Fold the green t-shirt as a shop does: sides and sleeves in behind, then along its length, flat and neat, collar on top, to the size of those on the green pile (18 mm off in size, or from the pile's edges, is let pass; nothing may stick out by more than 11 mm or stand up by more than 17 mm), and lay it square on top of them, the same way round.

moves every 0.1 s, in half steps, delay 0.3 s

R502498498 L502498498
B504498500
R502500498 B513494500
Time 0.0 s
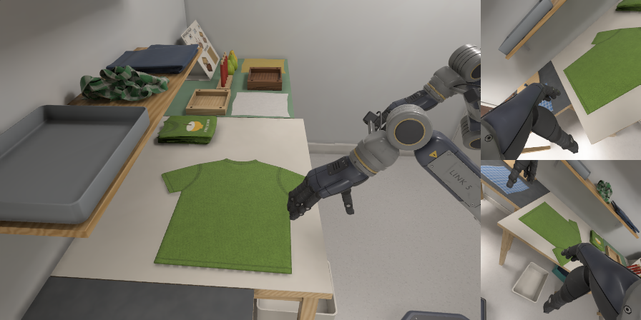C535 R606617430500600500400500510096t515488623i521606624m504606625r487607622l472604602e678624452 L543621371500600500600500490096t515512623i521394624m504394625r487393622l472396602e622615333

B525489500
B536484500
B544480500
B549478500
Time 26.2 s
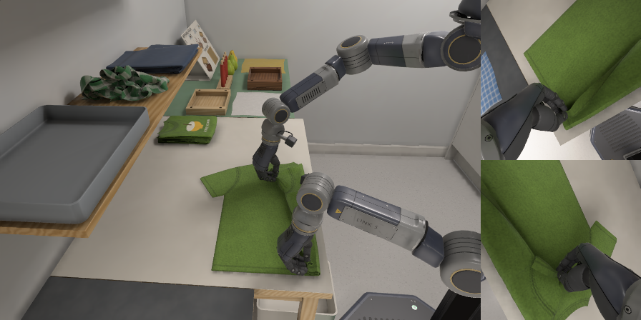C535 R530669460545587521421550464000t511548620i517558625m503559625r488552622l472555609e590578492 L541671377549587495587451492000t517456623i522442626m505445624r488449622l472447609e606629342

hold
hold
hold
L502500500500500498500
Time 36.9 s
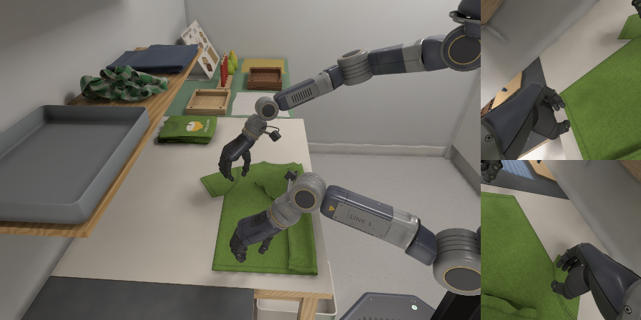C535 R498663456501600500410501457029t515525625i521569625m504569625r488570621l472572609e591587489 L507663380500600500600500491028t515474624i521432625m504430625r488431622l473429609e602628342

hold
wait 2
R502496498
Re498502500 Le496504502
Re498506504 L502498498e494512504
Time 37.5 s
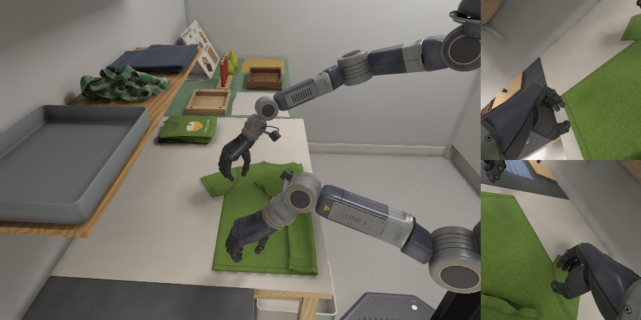C535 R497663456501600500410500457029t515525625i521569625m504569625r488570621l472572609e591587489 L505663380500600500600500491029t515475624i521431625m504431625r488431622l473429609e601627343

Re500510506 Le492518504
Re500510506 L502496500e490520504
Re500512508 Le488522504
Re500514508 Le488526504
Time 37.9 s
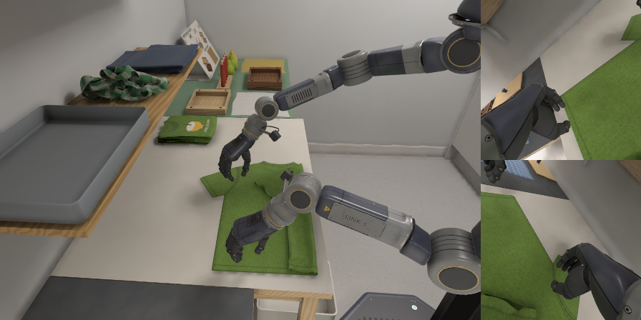C535 R498663456501600500410500457029t515525625i521569625m504569625r488570621l472572609e591587490 L505663380500600500600500491029t515475624i521431625m504431625r488431622l473429609e601628343

R502496498e500516508 Le486530504
Re500518508 Le486532506
Re500518508 Le484532506
Re500518508 Le482532506
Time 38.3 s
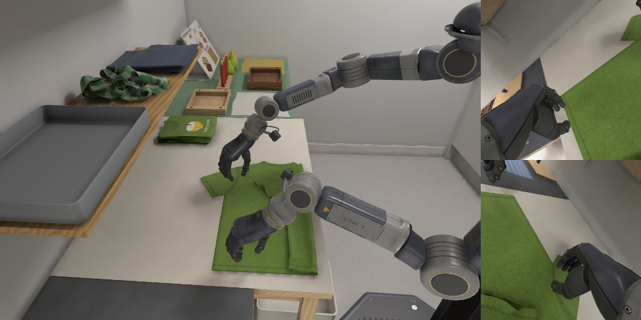C535 R498663456500600500410500457029t515525625i521569625m504569625r488570621l472572609e591590492 L505663380499600500600501491029t515475624i521431625m504431625r488431622l473429609e599634343

Re500520508 Le482532508
Re500520506 Le482532508
Re498520506 Le480530508
Re498520504 Le480530508
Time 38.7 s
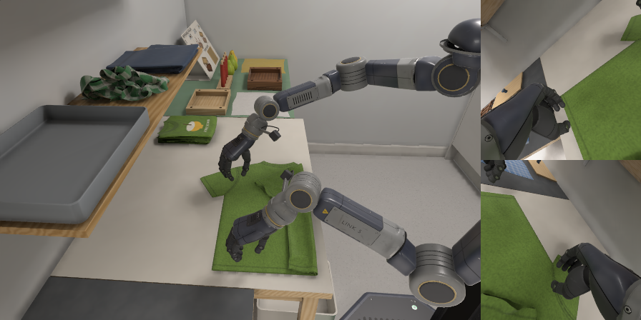C535 R497663456500600500410500457029t515525625i521569625m504569625r488570621l472572609e592594494 L505663380499600500600501491029t515475624i521431625m504431625r488431622l473429609e597641344

Re498520504 Le480530508
Re498522504 Le480528508
Re498520502 Le480524508
R502498498e498516502 L502500498e484520506
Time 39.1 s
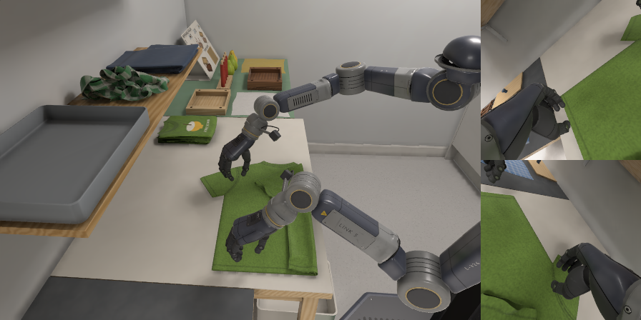C535 R498662456501600500410500457029t515525625i521569625m504569625r488570621l472572609e592598496 L505663380500600500600500491029t515475624i521431625m504431625r488431622l473429609e593648346

R502500498e498514500 Le486516506
Re498512500 Le488514504
hold
Re498508498 Le492506502
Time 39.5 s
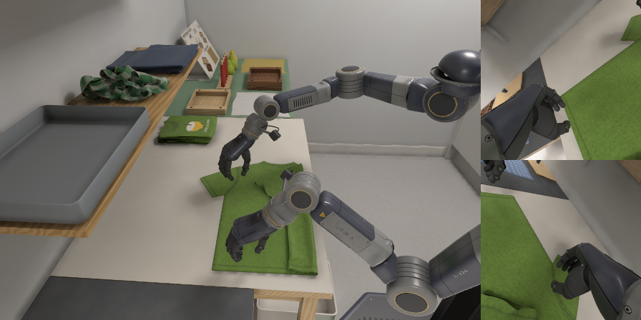C535 R498663456501600500410500457029t515525625i521569625m504569625r488570621l472572609e592602497 L505663380500600500600500491029t515475624i521431625m504431625r488431622l473429609e589655347

R502500498 L502500498
hold
R502498498
hold
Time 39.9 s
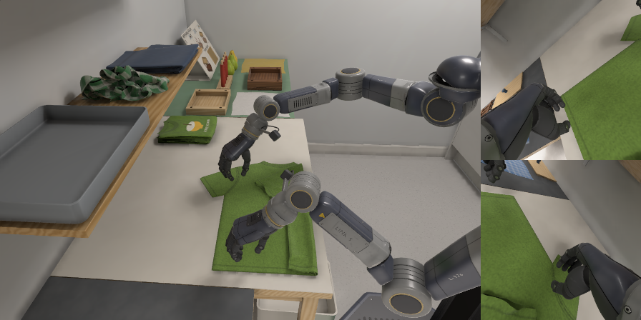C535 R498663456501600500410500457029t515525625i521569625m504569625r488570621l472572609e592603497 L505663380500600500600500491029t515475624i521431625m504431625r488431622l473429609e588657348

hold
L500500498
R496500500 L496500498
R488500502 L490500498
R478500504 L484500500
R472502508 L480502500
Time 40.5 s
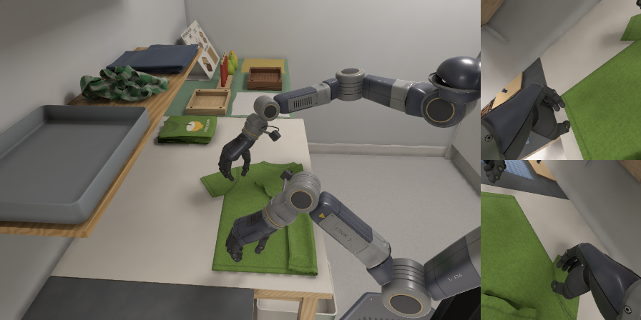C535 R498663456501600500410500457029t515525625i521569625m504569625r488570621l472572609e592604497 L505663380500600500600500491029t515475624i521431625m504431625r488431622l473429609e588657348

R468504510 L476504500
R466504510 L474506500
R466508510 L474508502
R468510508 L476510500500500500500
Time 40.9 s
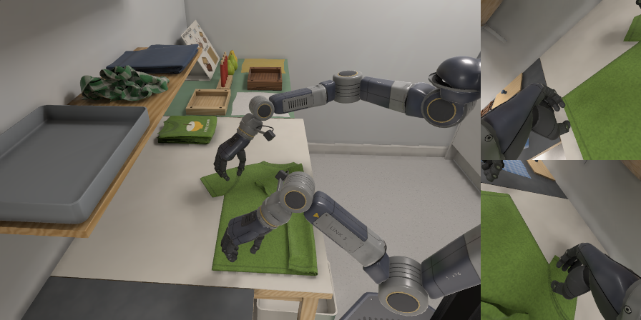C535 R493663457501600500410501457029t515525625i521569625m504569625r488570621l472572609e589605494 L502663380500600500600500491029t515475624i521431625m504431625r488431622l473429609e586655348

R472512508 L478512500
R476512508 L480512500
R478514506 L482514500500502500500
R480514506500500502500 L484516500
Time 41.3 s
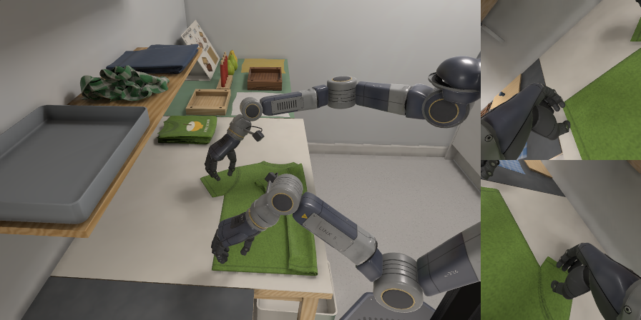C535 R485665459501600500410501457029t515525625i521569625m504569625r488570621l472572609e583607489 L496665380500600500600500491029t515475624i521431625m504431625r488431622l473429609e583653349

R484518504 L486518500
R488522504 L488520500
R490522502 L490524500
R492522502 L494526498
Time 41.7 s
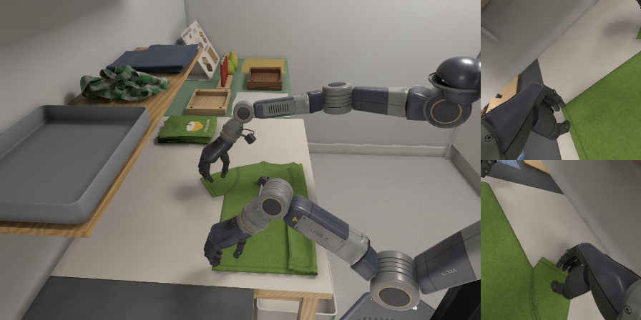C535 R480668461500600499410500457029t515525625i521569625m504569625r488570621l472572609e579609483 L491669381501600500599499490029t515475624i521431625m504431625r488431622l473429609e581652349

R496520500 L496520498
R500514500 L498514498
hold
hold
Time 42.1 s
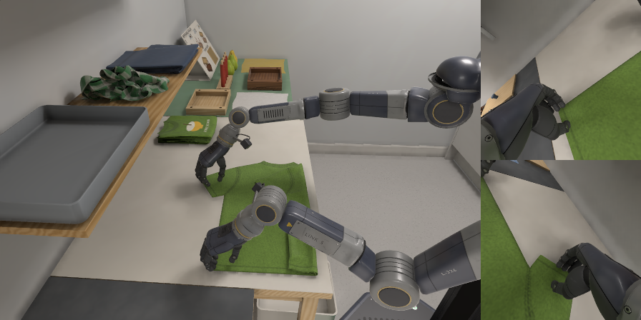C535 R477674462500600499410500457029t515525625i521569625m504569625r488570621l472572609e576612478 L489674381500600500599500490029t515475624i521431625m504431625r488431622l473429609e581652349

hold
hold
R502500498 L502500498
L502502498
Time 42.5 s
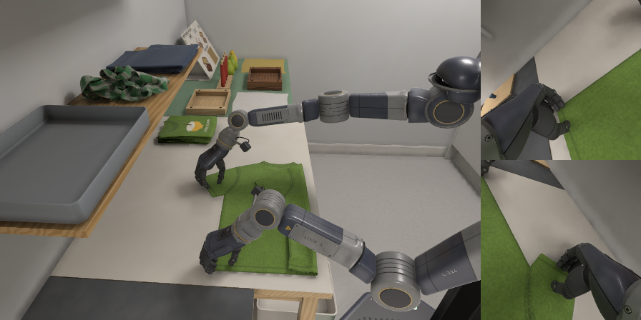C535 R476676462500600499410500457029t515525625i521568625m504569625r488570621l472572609e575613476 L488676381500600500599500490029t515475624i521431625m504431625r488431622l473429609e581652349

R504502498 L502504500
L502506500
R504504498 L502506498
L502508498
hold
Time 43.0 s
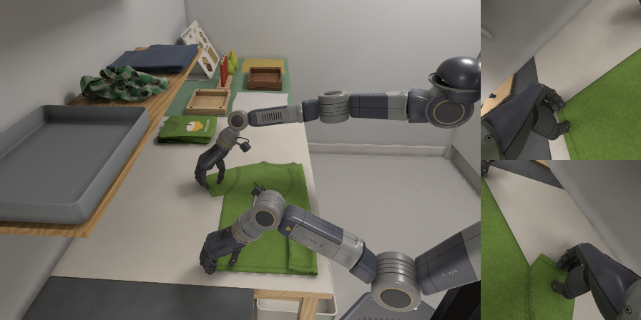C535 R476676462500600499410500457028t515525625i521568625m504569625r488570621l472572609e575613476 L488676381500600500599500490029t515475624i521431625m504431625r488431622l473429609e581652349

Rt499499499 L502510498
R502506498
L502508498
Lm500499501
R504506498t500502500i500499500r500494500l501494500
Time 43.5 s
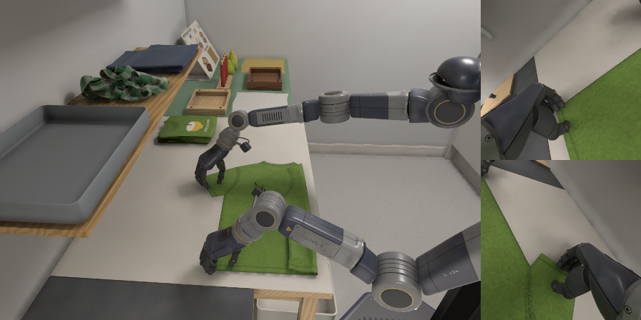C535 R476676462500600500410500457028t515525624i521568625m504569625r488570621l472572609e575613476 L488677381500600500599500490028t515475624i521432625m504432625r488431622l473429609e581652349

Rt501508499i500496499m500498500 Lt500498500i500502500m500502500r500502500l500502500
Rt502518496i500491498m500496499 Lt501491498i500504499r500505500l500506500
Rt503527491i499486496m500493498l500498500 Lt502482496i500509498m500504499r500505500
Rt502520493m500494498r500498500l500498500 Lt502478493i500511497m500505498r500504500l500504500
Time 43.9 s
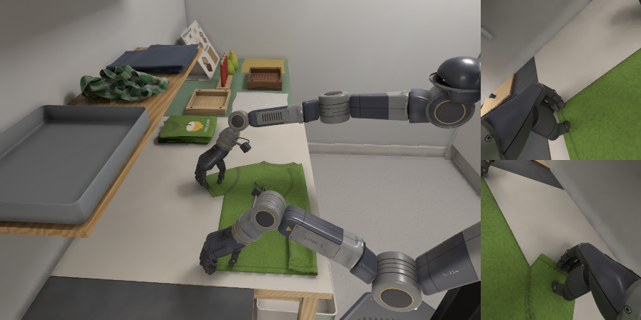C535 R476676462499600499410499457028t515525624i521568625m504568625r488566622l472568609e575613476 L488676381500600500599500490028t515475624i521432625m504432625r488431622l473429609e581652349

R504504498t500509497m500496500r500497500l500497500 Lt502481493i500510497m500506498r500503500l500503500
Rt500504499i500495499m500497500r500496500l500496500 Li500507498m500505499r500503500l500503500
R504504498t500501500i500496500m500499501 Lt500494498i500505499m500503500r500503500l500503500
Rt499498501i500497500r500497500l500497500 L502506498t500497500i499504500m500501501
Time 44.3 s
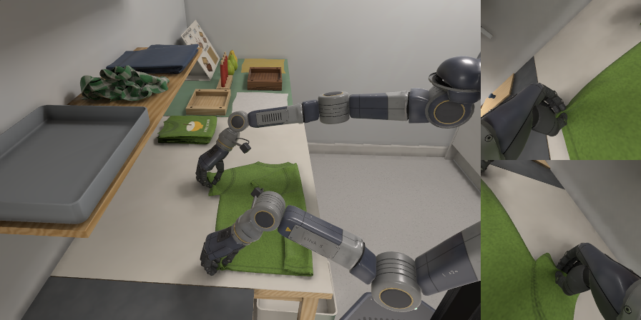C535 R476677462500600499410499457000t517545619i520558623m504561623r488563621l473565609e575614476 L488677381500600500599500490003t517457620i521441623m504437623r488437622l472435609e581652349

R504506498t499496502i500499500r500497500l500497500 Lt500500501i500503500r500503500l500502500
Rt499494503i500500501m500501501 L504508498t499502502i500501500m500500501l500503500
Ri500501501 L504510498t499503501i500501500r500502500
Rt500496501r500499500l500499500 Lt499504502i500500501r500501500l501500500
Rt500499501i500500501m500500501r500498500l500499500 Lt499508503i500498502m500499502r500497500l500497500
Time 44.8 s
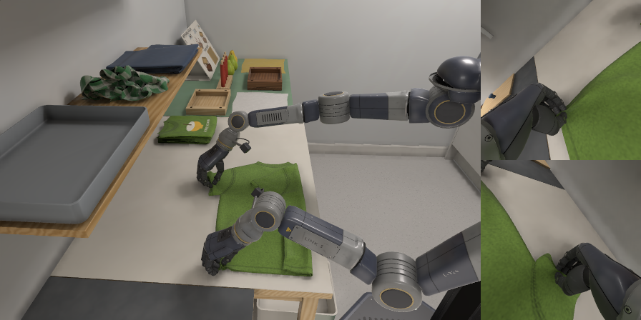C535 R476677462499600499410499457002t516541621i520557623m504559623r488558621l472559609e575614475 L488677381499600500599501490002t516458621i521442624m504440624r488441622l472439609e582652348

Rt500503500i500498500m500499501l500499500 L504508498t500502501i500498501m500499501r500501500l500500499
Rt501510497i500495499m500497500 Lt501492498i500502499m500501500l500502500
Rt502519492i500489496m500494498r500499500l500498500 Lt502482493i500507497m500504498r500503500l500503500
Rt503523488i500486494m500493497r500498500 Lt503476489i499512495m500507497
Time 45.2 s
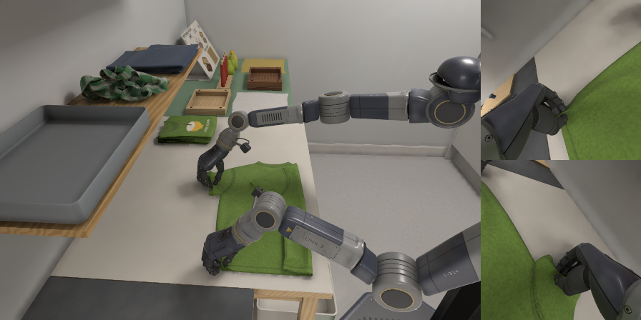C535 R476676462499600499410499457005t516539622i520557624m504559624r488556621l472558609e575614475 L488677381499600500599501490005t516461623i521442624m504441624r488442622l473439609e582652348

Rt504528485i499483493m501492497l500498500 Lt504471484i499516493m501508497
Rt504527484i498482492 Lt504470483i499517493
Rt504528484m500493497r500499500l500498500 Lm501508497r500501500l500501500
R504506500i501480492m500492497r500498500 L502508498t504470483i499518493m500509497
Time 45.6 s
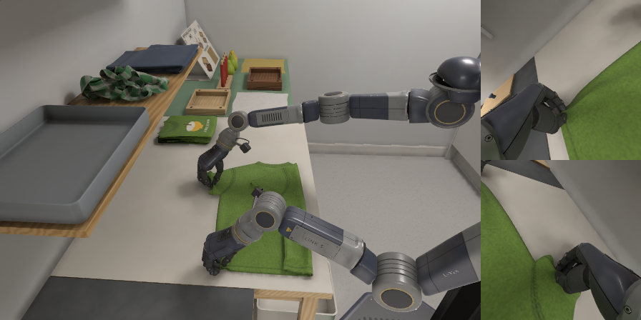C535 R476676462499600499410499457000t516544621i521555624m504555623r488554621l472556609e575614475 L488677381499600500599501490001t516458622i521442624m504442624r488444622l472442609e582652348

Rt506528484 Lt504469482i499519492r500502500l500501500
Ri502480491l500499500 Li500519492m500509496l500501500
Rt506530483i501479490m501492496r500499500l500498500 Ll500501500
Rm501491496r500499500
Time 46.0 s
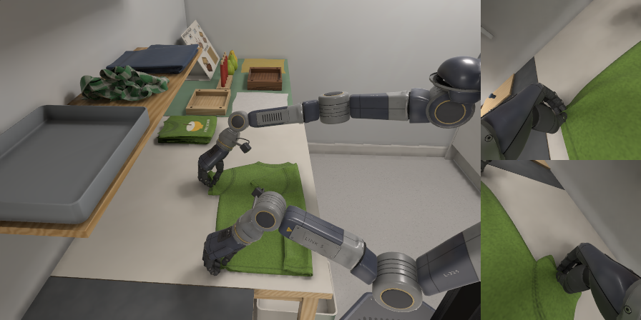C535 R476676462499600499410499457000t514545621i517556624m503554623r488553621l472554609e575614475 L488677381499600500599501490000t516457622i520442624m504442624r488445622l472443609e582652348

Rr500499500 Lm501509496
Ri496480491 Li500520492
Rr500499500
hold
